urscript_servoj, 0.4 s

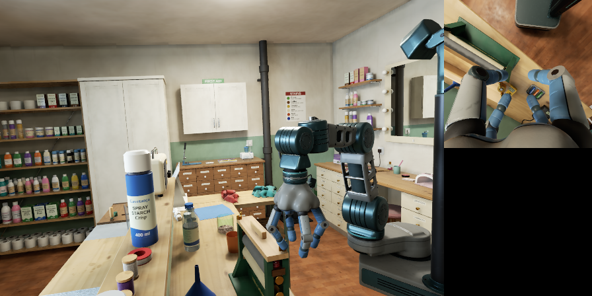R joints -59 -27 9 84 3 87 -58, 181 504 248, 0 -1 -100, -77 64 -1, 60, tips 0 -39 157, 40 0 158, 0 40 158, -33 0 156. Torso joints 587. Base. Camera -165 1047 564, 74 -66 -10, -67 -74 -6
servoj([-1.0236, -0.4647, 0.1617, 1.4709, 0.0503, 1.5149, -1.0147])
rq_move(160)
set_thumb([0.000, -0.039, 0.157])
set_index([0.040, 0.000, 0.158])
set_middle([0.000, 0.040, 0.158])
set_ring([-0.033, 0.000, 0.156])
set_torso([0.587])
set_base([0.000, 0.000, 0.0000])

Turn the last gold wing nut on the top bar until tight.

servoj([-0.9931, -0.3927, 0.0866, 1.5696, -0.0314, 1.4813, -1.0161])
set_ring([-0.042, 0.000, 0.158])
set_base([0.000, 0.000, 0.0006])
